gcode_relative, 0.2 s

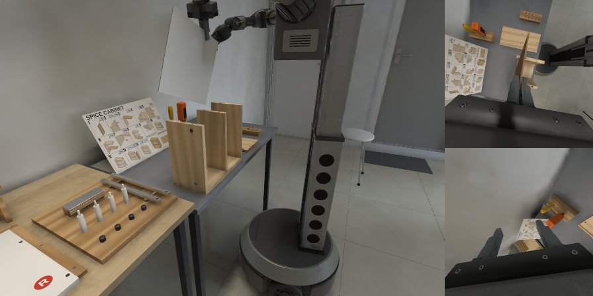R 624 -349 1222, 74 34 -57, -52 -24 -82, 70. L 408 115 1306, 1 -30 -95, -97 25 -8, 3. Base. Camera 80 1117 1279, 24 -88 -40, -97 -25 -3

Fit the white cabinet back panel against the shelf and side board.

T2 G91 G1 X-1.9 Y-0.2 Z-0.8 A-0.4 B0.1 C1.0 S0.2
